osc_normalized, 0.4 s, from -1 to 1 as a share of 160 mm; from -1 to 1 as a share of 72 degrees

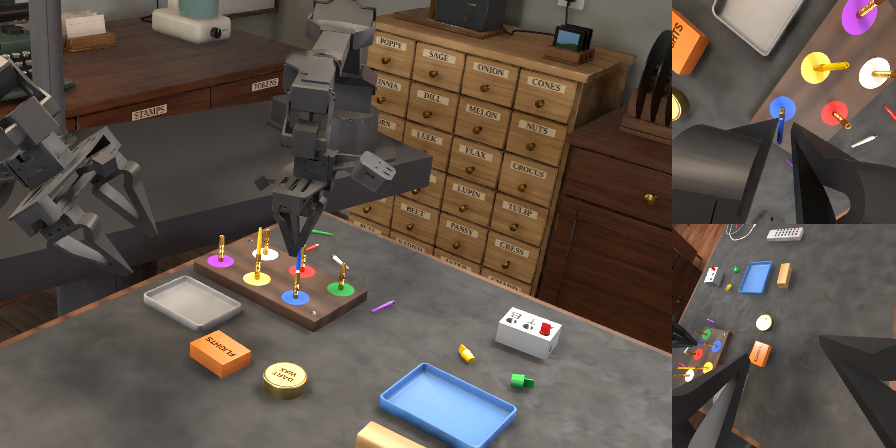R 514 -234 202, 42 49 -77, 62 -77 -15, 66. L 435 51 94, 2 -1 -100, -56 83 -2, 13. Camera 1185 -601 597, -65 63 -42, 65 75 10

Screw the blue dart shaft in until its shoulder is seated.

[0.000, 0.000, 0.000, 0.000, 0.000, 0.000, -1.00, 0.000, 0.000, 0.000, -0.011, 0.007, 0.677, 0.59]
